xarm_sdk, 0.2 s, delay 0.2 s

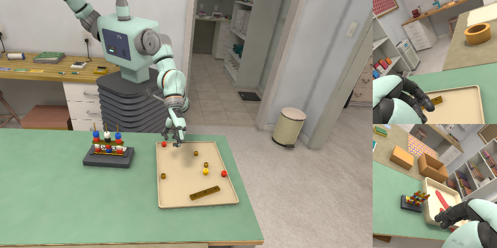R 406 4 474, 0 0 -100, 100 0 0, 81, tips 13 -10 103, 18 89 104, 3 90 105. L 438 616 116, 35 -6 -93, -26 -96 -4, 18, tips 14 -18 90, 14 -60 91, 5 -36 62. Base. Camera 882 936 536, -73 -44 -53, -56 82 9
right.set_servo_cartesian([405.6, 4.3, 473.7, 179.9, -0.1, 90.0])
right.set_gripper_position(850)
right.move_thumb(12.6, -10.3, 103.3)
right.move_index(17.8, 89.0, 104.3)
right.move_middle(3.4, 89.6, 105.3)
left.set_servo_cartesian([438.2, 615.9, 115.6, -177.8, -20.9, -15.9])
left.set_gripper_position(187)
left.move_thumb(13.6, -18.0, 90.5)
left.move_index(13.8, -60.4, 91.4)
left.move_middle(5.0, -36.3, 62.3)
base.move(0.0, 0.0, 0.0)

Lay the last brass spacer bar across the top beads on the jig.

right.set_servo_cartesian([405.6, 4.3, 473.9, 179.9, -0.1, 90.0])
left.set_servo_cartesian([437.8, 700.6, 85.2, -178.4, -7.8, -24.3])
left.set_gripper_position(146)
left.move_thumb(14.3, -21.3, 90.4)
left.move_index(14.7, -57.3, 91.7)
left.move_middle(4.9, -36.4, 61.9)
base.move(-0.1, 0.0, 0.0)
